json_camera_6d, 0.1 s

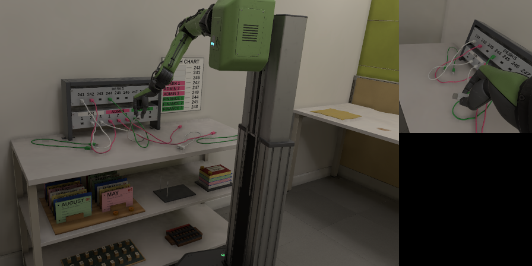R -283 -86 1629, -11 98 14, -89 -16 43, 2, tips 15 35 124, 16 59 126, 7 45 63, -10 42 56. Base. Camera 1352, 7 -95 -30
{"arm": {"position": [-0.283, -0.086, 1.629], "rotation": [-0.444, 0.080, -0.892, -0.889, -0.165, 0.428], "gripper": 0.002, "thumb": [0.015, 0.035, 0.124], "index": [0.016, 0.059, 0.126], "middle": [0.007, 0.045, 0.063], "ring": [-0.010, 0.042, 0.056]}, "base": [0.000, 0.000, 0.000]}

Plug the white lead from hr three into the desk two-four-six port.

{"arm": {"position": [-0.285, -0.088, 1.633], "rotation": [-0.479, 0.066, -0.876, -0.867, -0.193, 0.460], "gripper": 0.000, "thumb": [0.020, 0.071, 0.106], "index": [0.023, 0.024, 0.106], "middle": [0.007, 0.045, 0.063], "ring": [-0.010, 0.042, 0.056]}, "base": [0.000, 0.000, 0.000]}
